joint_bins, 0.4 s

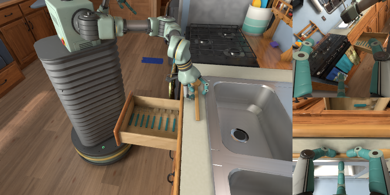R joints 83 13 91 112 86 108 6, 327 -642 906, 29 -29 -91, 93 30 21, 38, tips 0 -22 132, 20 11 133, -30 18 146. L joints 50 35 -12 125 -109 93 -127, 429 78 1138, 18 -93 -31, -98 -18 -2, 142, tips 0 82 147, 71 -41 147, -71 -41 147. Torso joints 329. Camera -178 -1016 1419, 40 63 -67, 83 -56 -3

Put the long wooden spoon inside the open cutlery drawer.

128 128 128 128 128 128 128 57 128 128 128 128 128 128 134 124 129 128 128 128 128 128 128 128 255 128 128 128 128 128 128 128 128 128 128
